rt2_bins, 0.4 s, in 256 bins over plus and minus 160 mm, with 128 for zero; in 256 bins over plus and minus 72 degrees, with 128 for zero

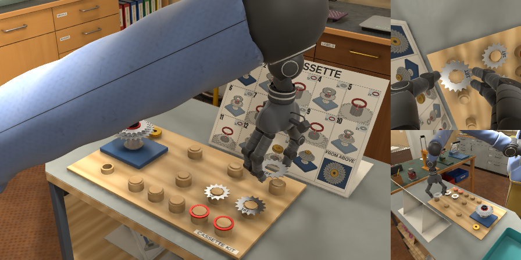R 621 -740 80, 0 1 -100, -72 70 1, 69, tips 0 -46 175, 15 45 177, -15 45 176. Base. Camera -315 -760 691, 85 19 -49, 23 -97 1

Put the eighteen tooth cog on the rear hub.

0 142 192 156 129 127 128 165 128 128 128 128 128 128 128 128 128 128 128 128
